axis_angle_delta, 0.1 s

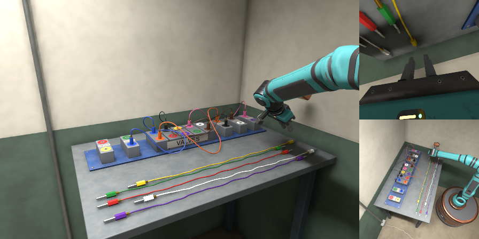R 618 -381 83, -1 -67 -74, 99 -10 8, 24. Base. Camera 8 513 452, 82 -47 -32, -50 -87 0

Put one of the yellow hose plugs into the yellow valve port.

position: -0.5 -1.0 -2.4; rotation: -0.61 0.69 0.38 6.5
base: 0.0 0.0 0.0
